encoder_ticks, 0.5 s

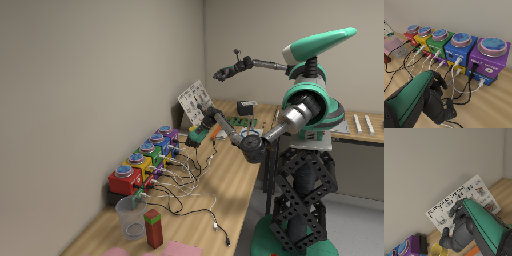R joints 61 78 -48 119 59 -49 115, 552 -243 361, 50 72 -47, 76 -63 -17, 16, tips 17 25 107, 17 69 108, 7 44 74, -10 40 66, -21 39 60. L joints 52 45 -55 105 33 -87 110, 548 185 127, 20 -37 -91, -58 -79 19, 14, tips 17 -26 106, 17 -68 108, 7 -43 74, -10 -40 66, -21 -39 60. Torso joints 345. Base. Camera 49 1494 895, 33 -84 -43, -94 -35 -4
2739,2931,1507,3408,2715,1491,3361,16,17,25,107,17,69,108,7,44,74,-10,40,66,-21,39,60,2636,2556,1417,3239,2427,1058,3302,14,17,-26,106,17,-68,108,7,-43,74,-10,-40,66,-21,-39,60,345,0,0,2048

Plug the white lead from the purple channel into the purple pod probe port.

2739,2930,1507,3408,2714,1490,3361,16,17,25,107,17,69,108,7,44,74,-10,40,66,-21,39,60,2554,2638,1389,3348,2399,1239,3192,14,17,-26,106,17,-68,108,7,-43,74,-10,-40,66,-21,-39,60,345,0,0,2048
